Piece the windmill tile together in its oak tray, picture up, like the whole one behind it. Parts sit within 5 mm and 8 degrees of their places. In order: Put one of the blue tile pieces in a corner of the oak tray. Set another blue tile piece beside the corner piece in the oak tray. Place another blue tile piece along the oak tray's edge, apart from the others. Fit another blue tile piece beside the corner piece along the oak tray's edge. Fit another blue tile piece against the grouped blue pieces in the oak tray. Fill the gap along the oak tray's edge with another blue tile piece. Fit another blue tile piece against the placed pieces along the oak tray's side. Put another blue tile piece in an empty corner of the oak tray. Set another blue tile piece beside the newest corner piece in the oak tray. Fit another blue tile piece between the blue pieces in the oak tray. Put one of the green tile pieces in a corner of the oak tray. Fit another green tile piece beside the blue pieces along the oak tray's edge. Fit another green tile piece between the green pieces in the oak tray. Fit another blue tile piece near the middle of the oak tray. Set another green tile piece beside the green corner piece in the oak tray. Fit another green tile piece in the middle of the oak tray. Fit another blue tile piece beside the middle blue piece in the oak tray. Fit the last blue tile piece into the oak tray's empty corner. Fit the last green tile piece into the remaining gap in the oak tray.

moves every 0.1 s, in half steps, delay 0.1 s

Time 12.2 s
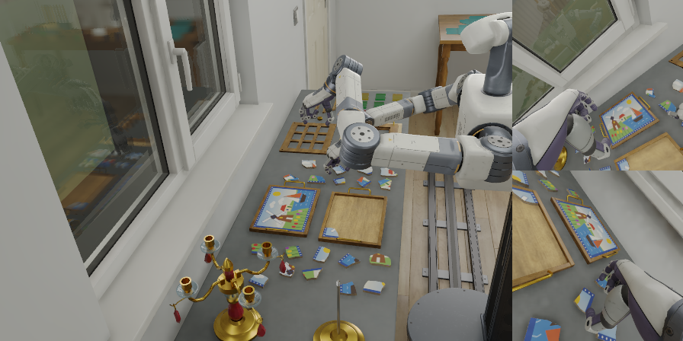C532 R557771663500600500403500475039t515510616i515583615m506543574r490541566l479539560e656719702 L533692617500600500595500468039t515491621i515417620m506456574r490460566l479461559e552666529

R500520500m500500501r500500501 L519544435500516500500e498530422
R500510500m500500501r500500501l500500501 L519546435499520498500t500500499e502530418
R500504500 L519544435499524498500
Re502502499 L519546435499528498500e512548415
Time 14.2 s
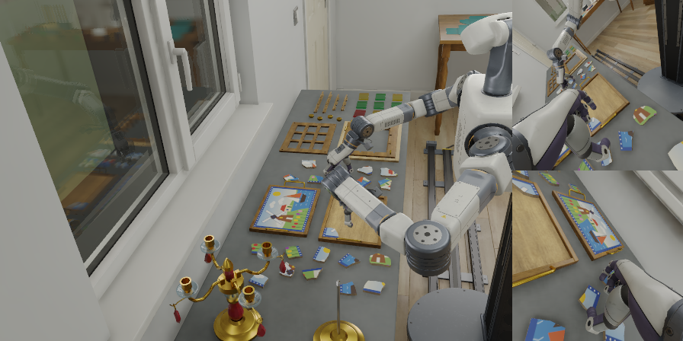C532 R557776663500600500403500475038t515511613i515583614m506544574r490540566l479539560e656722700 L553741549500600500449500414040t515491617i515415617m506457574r490460566l479460560e578694460

L519552435498600501500e481510524
L517552436497602500500e478506526
L517556436497604500500e481508524
L517564436498606501500e487516521
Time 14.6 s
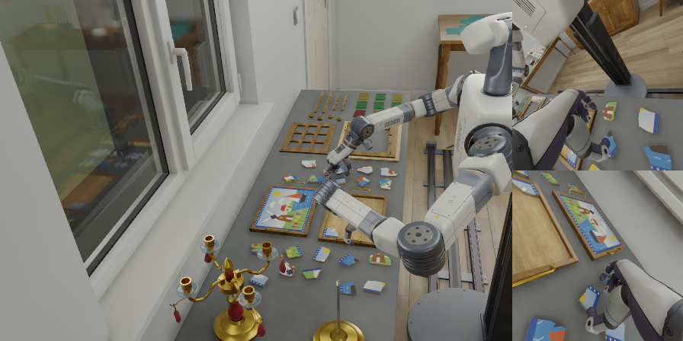C532 R557776663500600500403500475038t515511613i515583614m506544574r490540566l479539560e656722700 L558752536500600501405500468040t515491617i515415617m506457574r490460566l479460560e575697464

L517570439498602501500e493520516
L515572446498590501500e496516511
L511566460497568503500e499516508
L507556474497548503500
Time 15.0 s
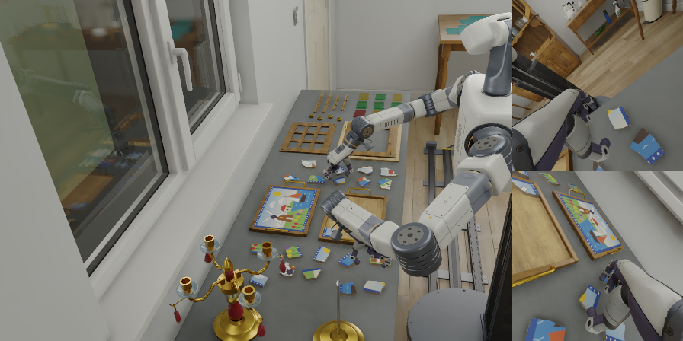C532 R557776663500600500403500475038t515511613i515583614m506544574r490540566l479539560e656722700 L562766523501600501407500537040t515491617i515415617m506457574r490460566l479460560e574700466

L504544483498528501500
L502532493500512500500
L499518498
L498508501
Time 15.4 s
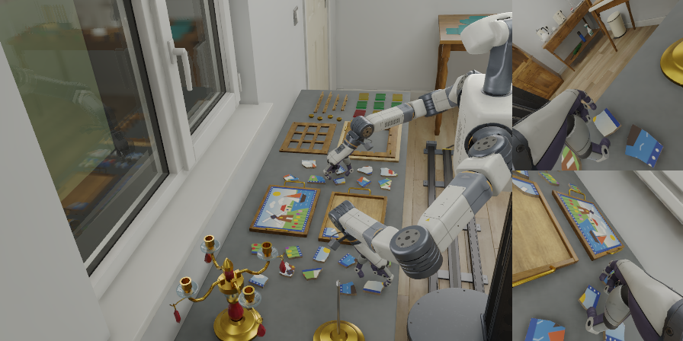C532 R557776663500600500403500475038t515511613i515583614m506544574r490540566l479539560e656722700 L563776519500600500419500558040t515491617i515415617m506457574r490460566l479460560e575703467

L500504500
hold
L500502500
hold
